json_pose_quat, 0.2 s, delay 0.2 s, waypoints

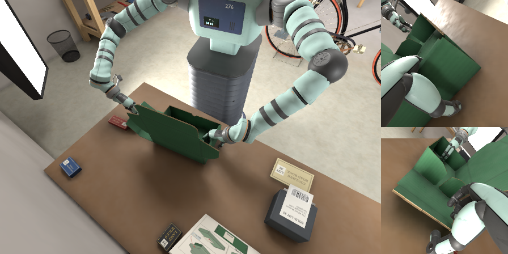R 489 -246 51, 0 18 -98, 19 97 18, 32, tips 13 9 91, 13 70 92, 5 37 62. L 474 135 14, 7 -6 -100, 3 100 -6, 36, tips 13 -15 104, 18 -63 105, 4 -64 106. Base. Camera 878 252 761, -49 -27 -83, -42 90 -5
{"right": {"position": [0.489, -0.246, 0.051], "rotation": [0.006, -0.093, -0.992, -0.090], "gripper": 0.032, "thumb": [0.013, 0.009, 0.091], "index": [0.013, 0.070, 0.092], "middle": [0.005, 0.037, 0.062]}, "left": {"position": [0.474, 0.135, 0.014], "rotation": [0.037, 0.013, 0.999, -0.031], "gripper": 0.036, "thumb": [0.013, -0.015, 0.104], "index": [0.018, -0.063, 0.105], "middle": [0.004, -0.064, 0.106]}, "base": [0.000, 0.000, 0.000]}

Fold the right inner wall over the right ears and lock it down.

{"right": {"position": [0.490, -0.245, 0.021], "rotation": [0.000, -0.089, -0.992, -0.084], "middle": [0.005, 0.037, 0.063]}, "left": {"position": [0.475, 0.138, 0.006], "rotation": [0.037, 0.013, 0.999, -0.026], "gripper": 0.035, "thumb": [0.013, -0.014, 0.105], "index": [0.018, -0.065, 0.105], "middle": [0.004, -0.063, 0.105]}}
